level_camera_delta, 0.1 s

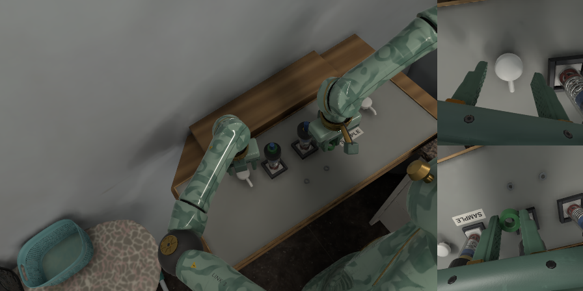R 134 822 405, 0 100 -1, -90 -1 -44, 25. L -105 907 392, 0 100 0, 98 0 18, 58. Base. Camera 978, -17 87 45, 98 19 0

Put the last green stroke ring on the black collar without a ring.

R472467532500496500497 L500500500 B500500500
